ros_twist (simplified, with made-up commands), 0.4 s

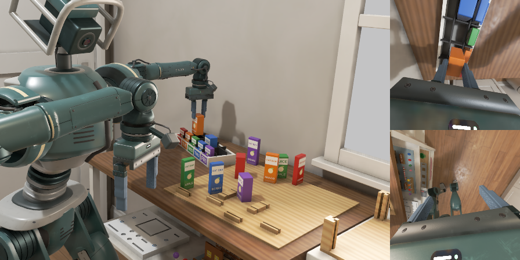R 364 -202 243, 0 0 -100, 0 -100 0, 110. L 99 772 146, 0 0 -100, -67 -75 0, 33. Base. Camera 798 -959 647, -36 88 -29, 92 39 4

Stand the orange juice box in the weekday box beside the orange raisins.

right_twist: {linear: {x: 0.000, y: 0.000, z: 0.000}, angular: {x: 0.00, y: 0.00, z: 0.00}}
right_gripper: {position: 0.110}
left_twist: {linear: {x: 0.000, y: 0.002, z: -0.107}, angular: {x: 0.00, y: 0.00, z: 0.00}}
left_gripper: {position: 0.031}
cmd_vel: {linear: {x: 0.000, y: 0.000}, angular: {z: 0.000}}
